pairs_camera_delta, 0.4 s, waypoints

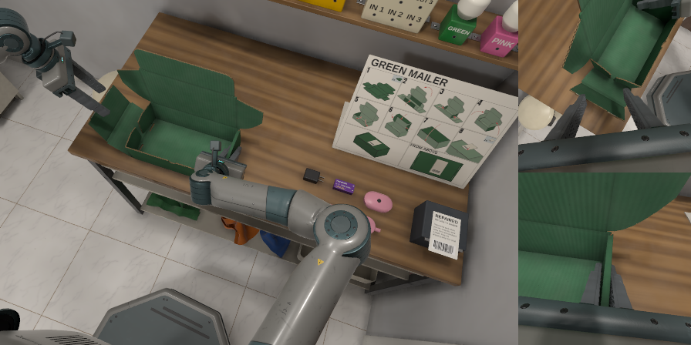R -75 -68 1027, 20 -40 89, 95 31 -8, 13. L -425 -197 906, 30 33 89, 33 84 -43, 74. Base. Camera 1659, 5 -41 -91

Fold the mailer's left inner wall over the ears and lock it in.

R: position x=+3 y=+3 z=+11 rotation rx=+2.5 ry=+1.8 rz=+0.1 | L: position x=-48 y=-33 z=+27 rotation rx=-8.7 ry=-0.7 rz=-36.5 | base forward=+0 left=+0 turn_left=+0.0
